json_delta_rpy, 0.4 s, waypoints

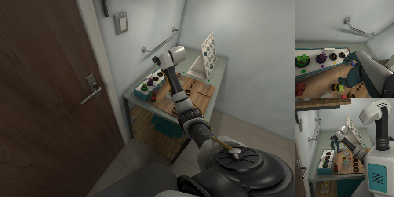R 585 -445 172, 2 -5 -100, 93 -36 4, 47, tips 15 16 125, 24 78 125, 6 78 126, -10 41 65, -21 39 59. Base. Head -28 45. Camera 89 -43 623, 59 -33 -74, -47 -88 2

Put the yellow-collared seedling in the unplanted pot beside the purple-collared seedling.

{"arm": {"position": {"x": -47.6, "y": -45.1, "z": -22.3}, "rotation": {"roll": 1.5, "pitch": -0.3, "yaw": 12.3}, "grip": 0.48, "thumb": {"thumb_x": 0.0, "thumb_y": 0.1, "thumb_z": 0.0}, "index": {"index_x": -0.1, "index_y": 0.5, "index_z": -0.1}, "middle": {"middle_x": 0.0, "middle_y": 0.1, "middle_z": 0.0}, "ring": {"ring_x": 0.0, "ring_y": -0.1, "ring_z": 0.8}, "little": {"little_x": 0.3, "little_y": -0.5, "little_z": -1.0}}, "base": {"forward": 0.0, "left": 0.4, "turn_left": 0.0}}
